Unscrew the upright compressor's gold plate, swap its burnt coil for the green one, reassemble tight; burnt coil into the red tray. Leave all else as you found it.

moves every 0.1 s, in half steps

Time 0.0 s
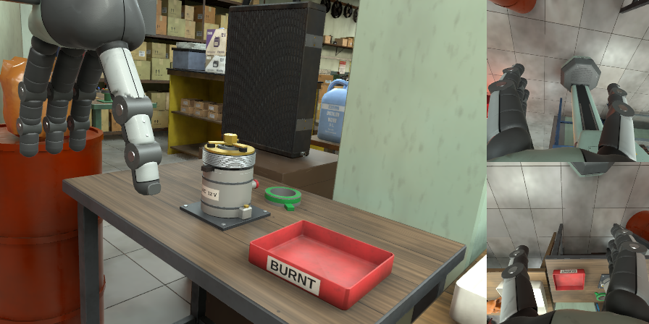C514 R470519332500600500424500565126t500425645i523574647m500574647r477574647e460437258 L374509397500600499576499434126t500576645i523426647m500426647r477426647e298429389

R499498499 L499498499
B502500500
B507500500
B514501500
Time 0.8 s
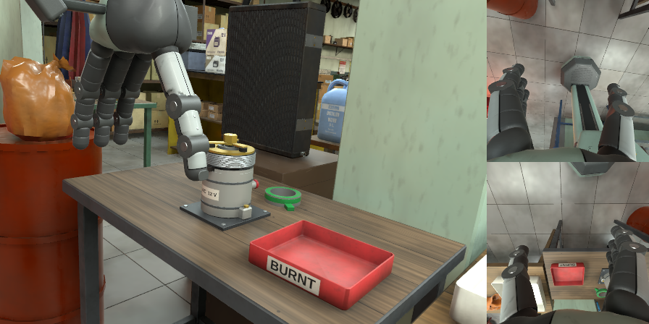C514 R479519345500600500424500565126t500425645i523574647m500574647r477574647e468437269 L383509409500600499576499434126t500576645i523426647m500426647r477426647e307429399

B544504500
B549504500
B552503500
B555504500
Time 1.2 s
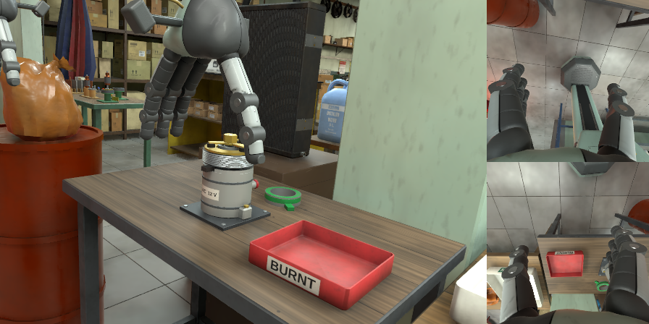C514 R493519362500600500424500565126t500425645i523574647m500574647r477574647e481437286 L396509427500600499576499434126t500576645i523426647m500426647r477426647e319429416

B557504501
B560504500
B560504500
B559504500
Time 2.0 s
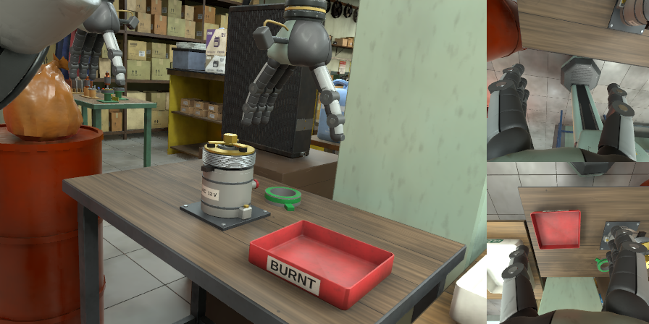C514 R523519403500600500424500565126t500425645i523574647m500574647r477574647e511437327 L427509467500600499576499435126t500576645i523426647m500426647r477426647e350429457

B544503500
B541503500
B536503500
B529502500
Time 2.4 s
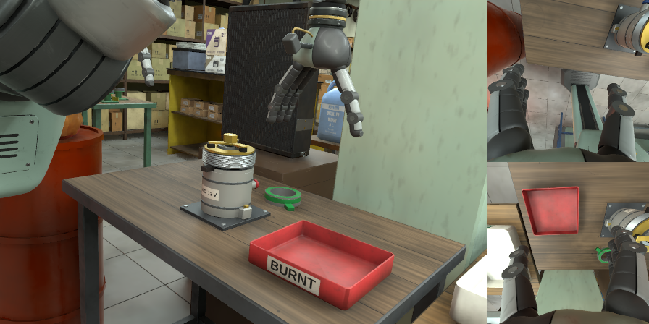C514 R533519417500600500424500565126t500425645i523574647m500574647r477574647e522437341 L437509481500600499576499435126t500576645i523426647m500426647r477426647e360429471

B522501500
B515501500
B508501500
hold
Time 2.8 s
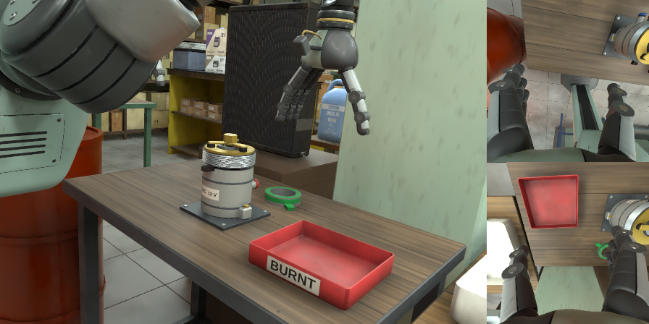C514 R537519421500600500424500565126t500425645i523574647m500574647r477574647e527437347 L441509486500600499576499435126t500576645i523426647m500426647r477426647e365429477

hold
hold
hold
hold
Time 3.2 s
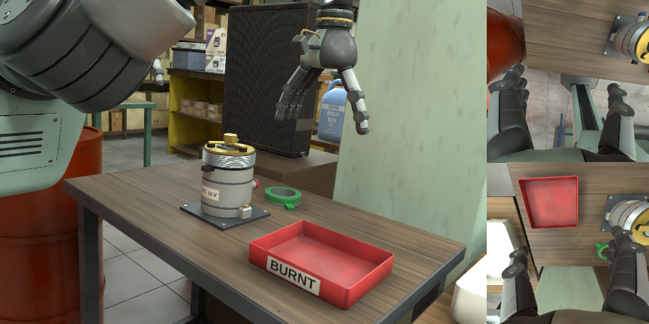C514 R537519421500600500424500565126t500425645i523574647m500574647r477574647e526437347 L440509485500600499576499435126t500576645i523426647m500426647r477426647e365429477

L512504492t500497500i500503500m500503500r500503500
L529508480500498500500t500495500i500505500m500505500r500505500
L551514468t500495500i500505500m500505500r500505500
L569520460501496499500t500496500i500504500m500504500r500504500
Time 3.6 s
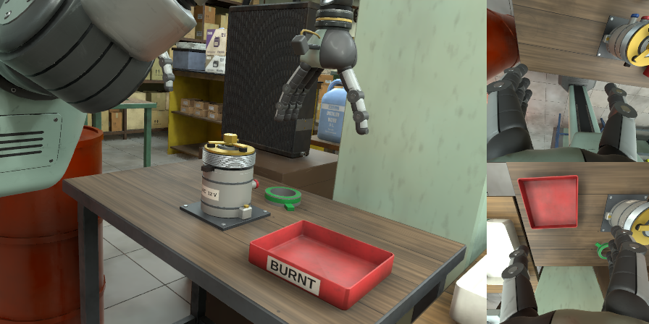C514 R537519421500600500424500565126t500425645i523574647m500574647r477574647e527437347 L449512481500600499576500435121t500571645i523431647m500431647r477431647e372429478

L581524455501494499500t500492502i500504501m500504501r500504501
L587526452500494500500t500501500i500501500m500501500r500501500
L591526451500496500500t500499500i500501500m500501500r500501500e597506486
L588526451501496499500t500490502i500506501m500506501r500506501e593508482
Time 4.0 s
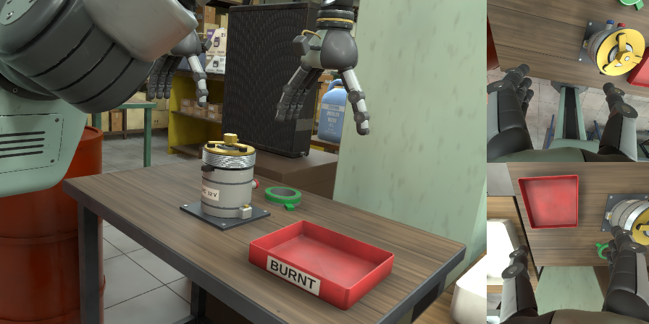C514 R537519421500600500424500565126t500425645i523574647m500574647r477574647e527437347 L469518470499600500579501439117t500568646i523434647m500434647r477434647e391430476

L580524454500496497500t500500499i500499500m500499500r500499500e584514482
L569520460500496497500i500498499m500498499r500498499
L551516471i500497499m500497499r500497499
L532508483501498499500
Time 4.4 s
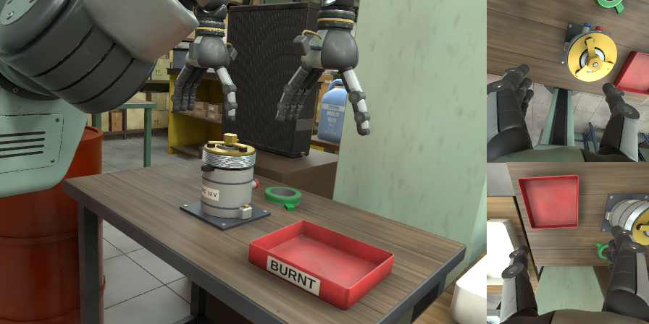C514 R537519421500600500424500565126t500425645i523574647m500574647r477574647e527437347 L483522462499600500580501441117t500568645i523433647m500433647r477433647e407432471

L512504492
L500500497
L496498499499500499500
hold
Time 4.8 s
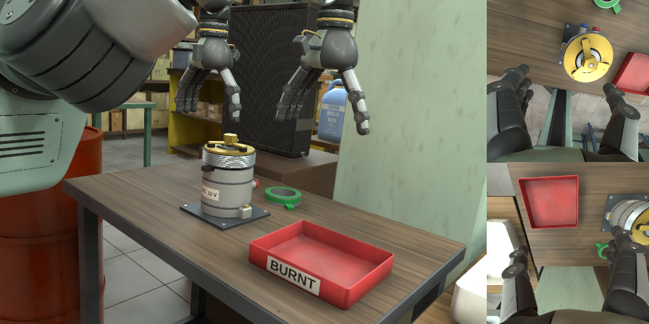C514 R537519421500600500424500565126t500425645i523574647m500574647r477574647e527437347 L484522462500600500581500441117t500568645i523433647m500433647r477433647e409433471

hold
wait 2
L494498500
L493496499
hold
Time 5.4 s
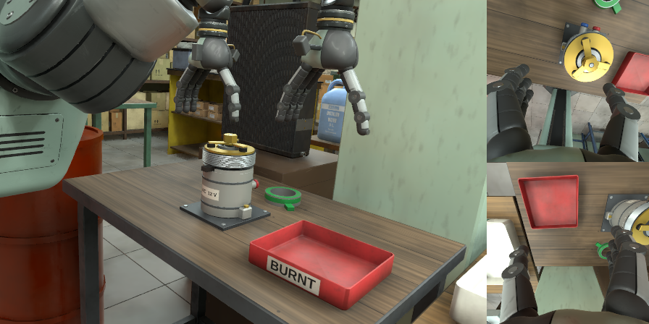C514 R537519421500600500424500565126t500425645i523574647m500574647r477574647e527437347 L484522462500600500581500441117t500568645i523433647m500433647r477433647e409433471

hold
hold
L496514499
L496532499
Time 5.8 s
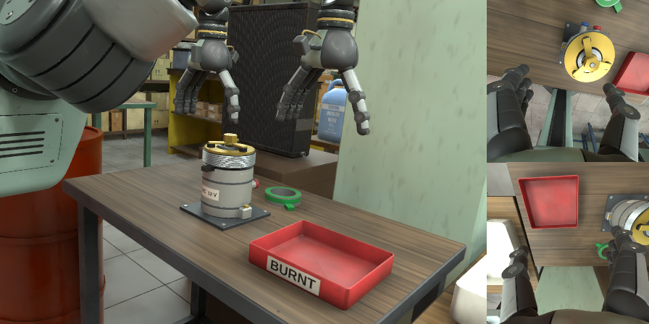C514 R537519421500600500424500565126t500425645i523574647m500574647r477574647e527437347 L483524461500600500581500441117t500568645i523433647m500433647r477433647e409433471

L496548499
L497556497
L496548496
L497534497
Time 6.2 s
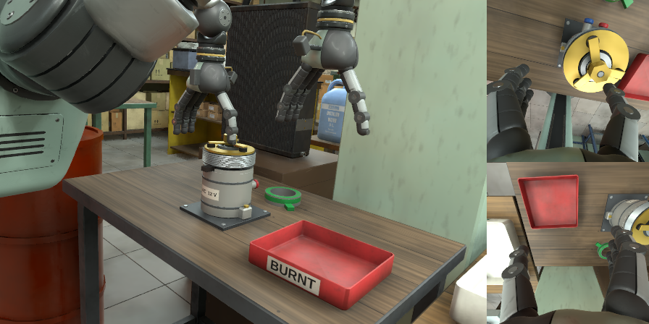C514 R537519421500600500424500565126t500425645i523574647m500574647r477574647e527437347 L483535461500600500581500441117t500568645i523433647m500433647r477433647e412438475

L503518500
L509506502
L510504504
L507506504
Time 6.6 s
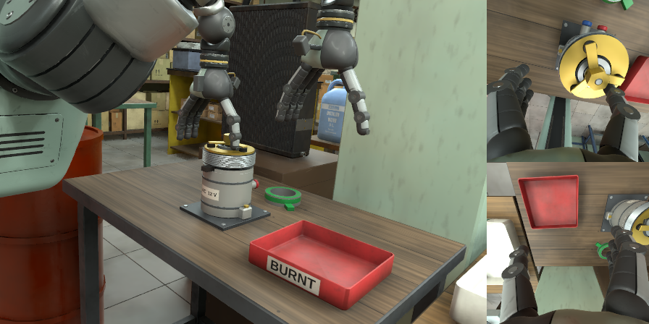C514 R537519421500600500424500565126t500425645i523574647m500574647r477574647e527437347 L485538462500600500581500441117t500568645i523433647m500433647r477433647e414440475

L507504504
L510500507
L512500511
L512502511t500503499
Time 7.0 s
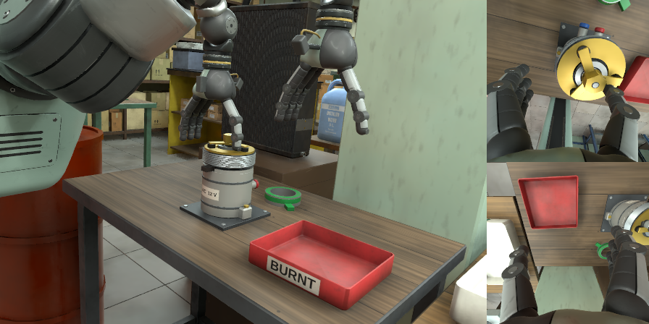C514 R537519421500600500424500565126t500425645i523574647m500574647r477574647e527437347 L487538462500600499580500440115t500566645i523433647m500433647r477433647e415441475

L510502512
L512500514t500504499
L511500515t500504499
L511500518
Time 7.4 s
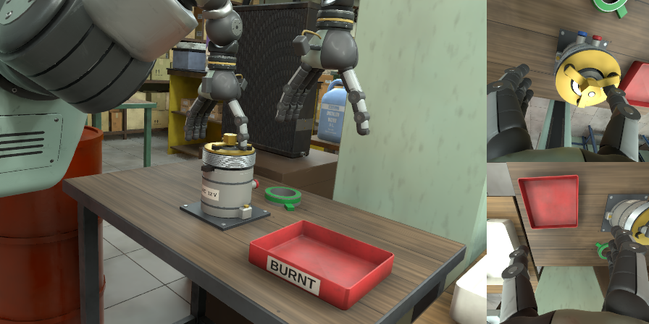C514 R537519421500600500424500565126t500425645i523574647m500574647r477574647e527437347 L490538465500600499580500440118t500569645i523433647m500433647r477433647e417442475

L508498521
L504498528
L495494544t500501500
L483492555
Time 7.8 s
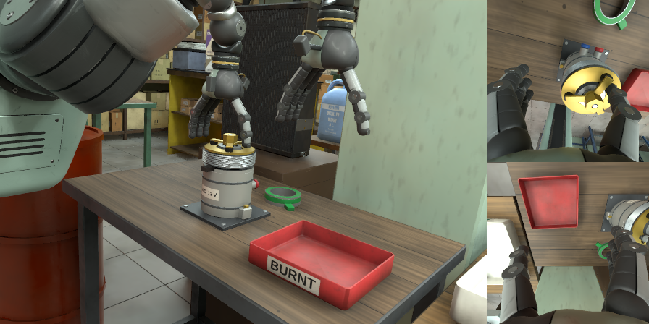C514 R537519421500600500424500565126t500425645i523574647m500574647r477574647e527437347 L490538473500600500581500441120t500571644i523433647m500433647r477433647e417442475

L465492550t500499501
L451494536t500498501
L440496515t500497501
L437498492t500496501e452486513
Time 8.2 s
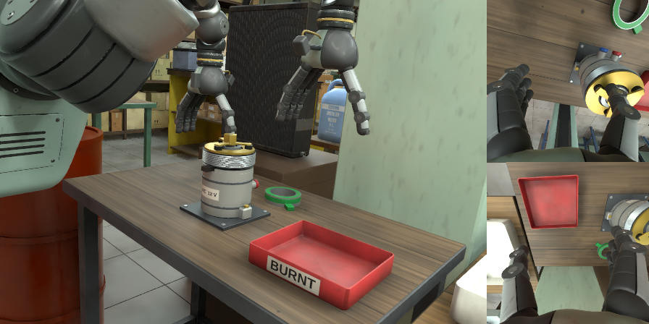C514 R537519421500600500424500565126t500425645i523574647m500574647r477574647e527437347 L480537479500600500581500441121t500572644i523433647m500433647r477433647e408441480

L446498470t500495501
L460498458
L475498459t500496501
L491498468
